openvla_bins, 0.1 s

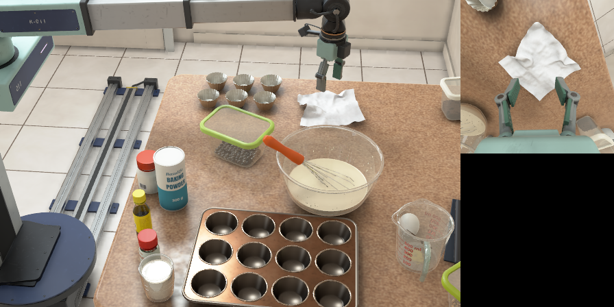R 268 -196 1800, 2 77 63, 65 -49 58, 66. Base. Camera 1988, -3 -78 -63

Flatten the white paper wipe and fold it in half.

128 130 131 128 139 137 146 128 128 128
